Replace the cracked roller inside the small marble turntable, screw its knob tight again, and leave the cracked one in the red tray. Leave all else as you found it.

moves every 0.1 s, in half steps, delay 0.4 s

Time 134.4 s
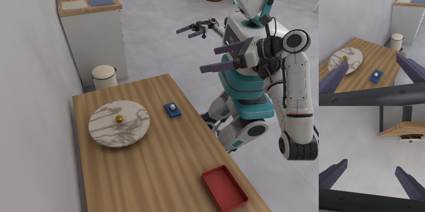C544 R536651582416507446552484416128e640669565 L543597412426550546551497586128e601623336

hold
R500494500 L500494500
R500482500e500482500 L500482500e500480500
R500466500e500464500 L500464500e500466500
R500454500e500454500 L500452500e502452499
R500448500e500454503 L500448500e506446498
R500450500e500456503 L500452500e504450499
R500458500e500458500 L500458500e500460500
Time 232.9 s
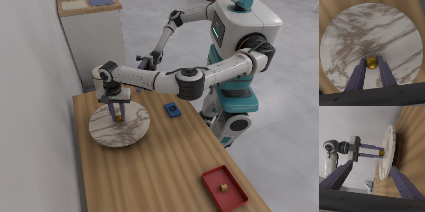C544 R469656452468500405500600500100e524620573 L451671401499600500400499500031e521594372

L502500499500596500500
L502500499500614500500
L503500500500618500500
L503500500500618500500
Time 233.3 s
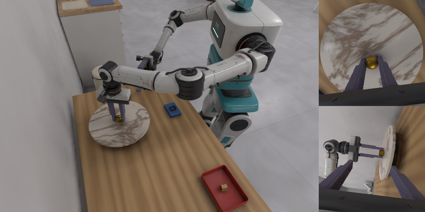C544 R469656452468500405500600500100e524620573 L451671401500600500404500527031e520594372

L502500499500620500500e500496500
L502500499498620501500
L502500499498618501500
L502500499500618500500
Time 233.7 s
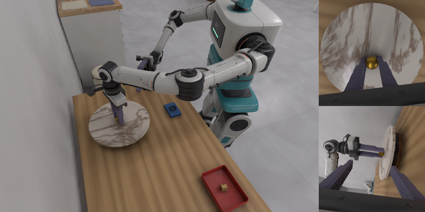C544 R469656452468500405500600500100e524620573 L451671401500600500458500591031e520595372

L503500497498620501500
L503500497498620501500
L503500497498620501500
L502500496498618501500
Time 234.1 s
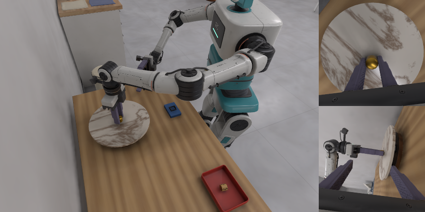C544 R469656452468500405500600500100e524620573 L451671401500600501544500590031e520595372

L502500496498618501500
L502500496498620501500
L500500497498620501500
L500500497500618503500
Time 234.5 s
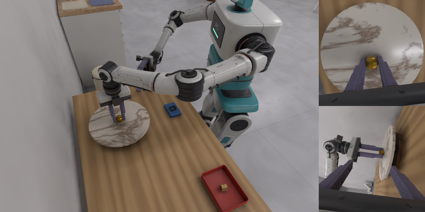C544 R469656452468500405500600500100e524620573 L451671401500600501595500532031e521595372

L500500497500618503500e500494497
L500500497500620503500
L500500497500620503500
L500500497500606503500
